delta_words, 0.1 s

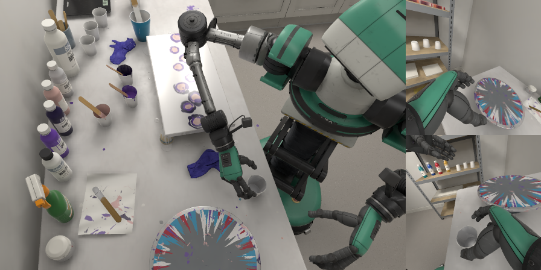R 211 806 333, 71 69 -13, -19 1 -98, 78, tips 15 0 124, 24 93 125, 7 93 125, -10 41 65, -22 39 60. L 299 641 134, -76 64 11, 14 0 99, 84, tips 15 3 124, 21 -96 126, 4 -96 126, -12 -97 122, -28 -97 106. Camera 901, 6 85 52, 100 -7 0

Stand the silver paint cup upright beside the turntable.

R left 9 up 43 away 2 tipaway 0 open 1t500499500i500500500m500500500r500500500l500500500 L right 0 close 1t500500500m500500500r500500500l500500500
